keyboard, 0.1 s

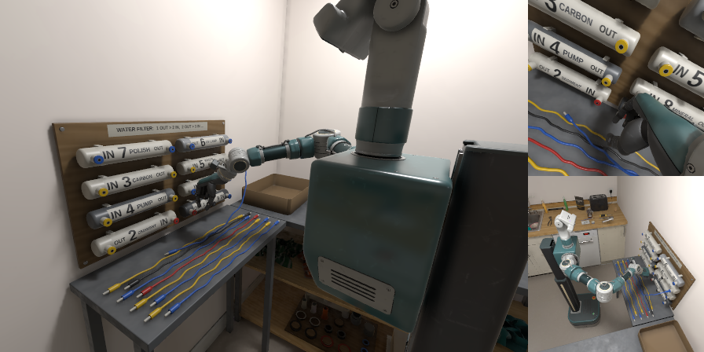R -210 353 828, -17 97 -18, -86 -6 50, 11, tips 15 29 124, 16 65 125, 7 44 74, -10 40 66, -22 39 60. Base. Camera 505, 1 27 96, 100 -5 0

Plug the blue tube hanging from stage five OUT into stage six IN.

> a8 f10 s9 k2 e3 j1 x1
